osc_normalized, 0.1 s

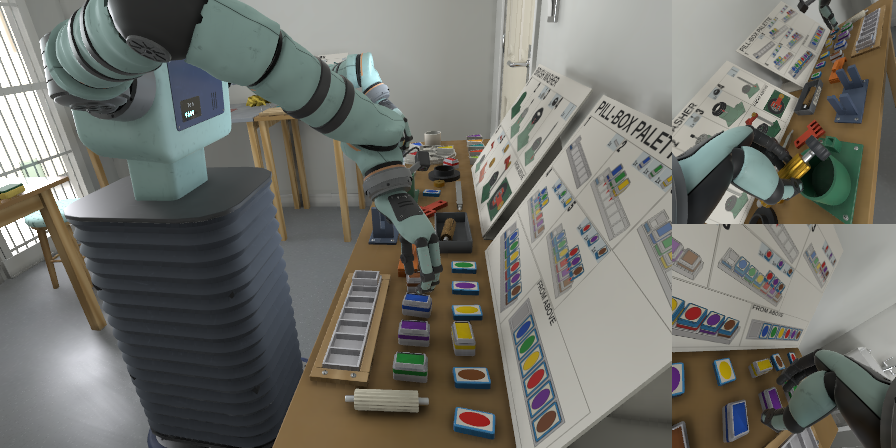R 547 -288 79, 0 1 -100, 53 -85 -1, 33, tips 13 16 105, 18 62 106, 4 62 106. L 459 204 122, 0 -1 -100, -87 50 0, 18, tips 13 -24 104, 18 -54 106, 4 -55 105. Base. Camera 586 -771 386, -26 87 -42, 97 24 -11

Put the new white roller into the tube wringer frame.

[-0.027, -0.152, -0.001, 0.006, -0.001, -0.131, 0.17, 0.000, 0.000, 0.000, 0.000, 0.000, 0.000, 0.000, 0.000, 0.000, 0.000, 0.000, 0.000, 0.000, 0.000, 0.000, 0.94, 0.000, 0.000, 0.000, 0.000, 0.000, 0.000, 0.000, 0.000, 0.000, 0.000, 0.000, 0.000]
